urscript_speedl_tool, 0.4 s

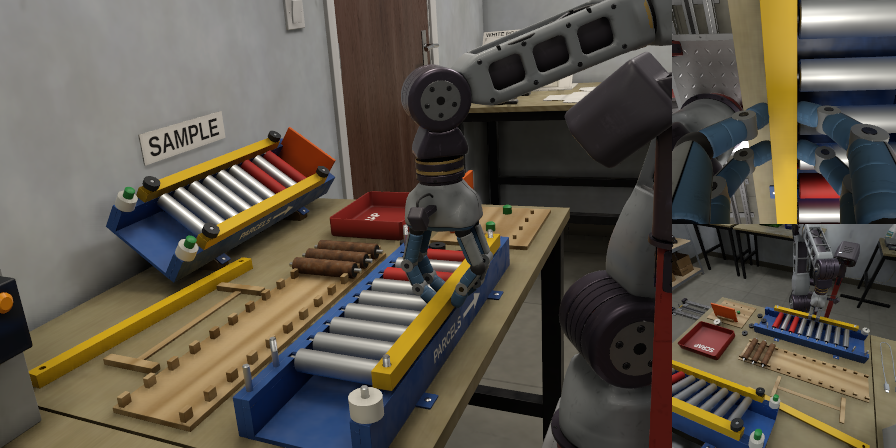R 111 362 811, 1 100 -2, -89 2 47, 15, tips 18 -16 146, 18 15 146, -18 16 145, -18 -16 145. Camera 434, -3 30 95, 99 10 0

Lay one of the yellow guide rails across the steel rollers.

speedl(in_tool([0.000, 0.000, 0.011, 0.00, 0.00, 0.00]), a=5)
rq_move(254)
set_thumb([0.000, -0.056, 0.029])
set_index([0.000, 0.075, 0.048])
set_middle([0.000, 0.076, 0.049])
set_ring([0.000, -0.077, 0.048])
